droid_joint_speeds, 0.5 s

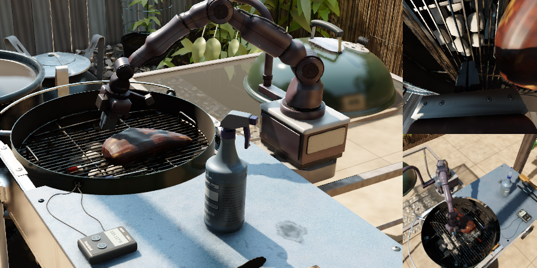R joints 26 52 3 76 -14 37 -16, 500 -249 841, 21 -21 -95, 0 98 -22, 2. Camera 1157 1297 1641, -48 -76 -44, -85 52 2

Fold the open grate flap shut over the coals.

[-0.06, -0.12, -0.15, 0.13, -0.13, -0.24, 0.07, 0.82]
